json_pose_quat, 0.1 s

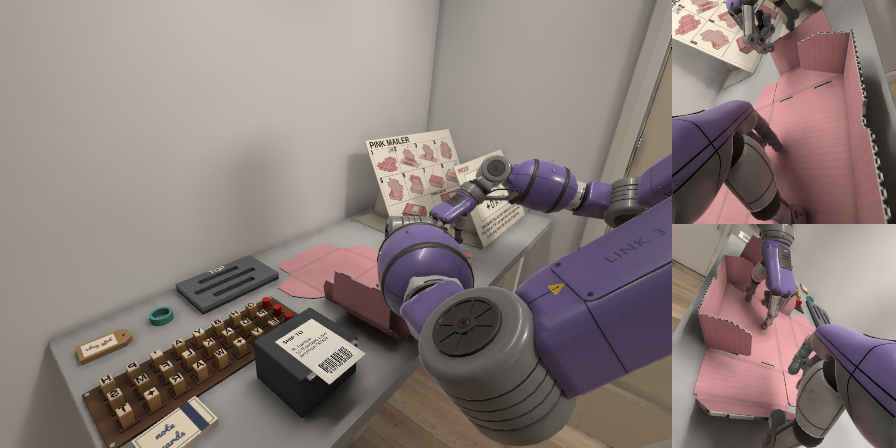R 512 -131 57, 12 12 -98, 38 91 16, 30, tips 17 15 107, 16 77 108, 6 43 75, -10 40 66. L 501 73 16, 12 6 -99, -52 86 -2, 48, tips 9 -1 124, 13 -85 125, 6 -44 73, -10 -41 64. Base. Camera 177 614 449, 62 -68 -39, -73 -68 1
{"right": {"position": [0.512, -0.131, 0.057], "rotation": [0.048, 0.198, 0.976, 0.072], "gripper": 0.030, "thumb": [0.017, 0.015, 0.107], "index": [0.016, 0.077, 0.108], "middle": [0.006, 0.043, 0.075], "ring": [-0.010, 0.040, 0.066]}, "left": {"position": [0.501, 0.073, 0.016], "rotation": [0.067, -0.268, 0.961, 0.011], "gripper": 0.048, "thumb": [0.009, -0.001, 0.124], "index": [0.013, -0.085, 0.125], "middle": [0.006, -0.044, 0.073], "ring": [-0.010, -0.041, 0.064]}, "base": [0.000, 0.000, 0.000]}

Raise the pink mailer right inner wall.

{"right": {"position": [0.512, -0.149, 0.044], "rotation": [0.047, 0.199, 0.976, 0.074], "thumb": [0.018, 0.015, 0.106], "middle": [0.006, 0.043, 0.074], "ring": [-0.010, 0.041, 0.066]}, "left": {"position": [0.497, 0.074, 0.001], "rotation": [0.059, -0.267, 0.962, 0.017], "gripper": 0.052, "thumb": [0.015, -0.001, 0.124], "index": [0.015, -0.092, 0.125]}}
